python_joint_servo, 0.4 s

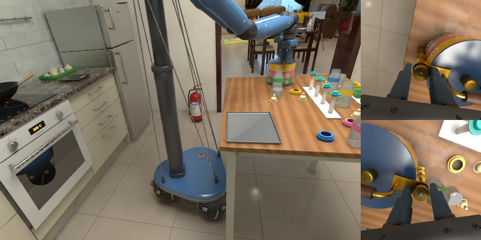R joints -25 43 56 0 -98 -169, 618 35 171, 0 0 -100, 25 -97 0, 34. L joints 0 41 58 0 -100 169, 666 213 170, -1 0 -100, -19 -98 0, 34. Torso joints 803. Base. Camera -29 -1204 519, -2 88 -48, 99 -4 -10
right.servo_j([-0.437, 0.746, 0.970, -0.002, -1.713, -2.955])
right.gripper.move(0.034)
left.servo_j([-0.006, 0.721, 1.013, -0.003, -1.739, 2.957])
left.gripper.move(0.034)
torso.move(0.803)
base.move(0.000, 0.000, 0.000)

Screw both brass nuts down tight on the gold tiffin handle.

right.servo_j([-0.437, 0.744, 0.973, -0.003, -1.715, -2.960])
right.gripper.move(0.019)
left.servo_j([-0.006, 0.723, 1.009, -0.002, -1.736, 2.963])
left.gripper.move(0.019)
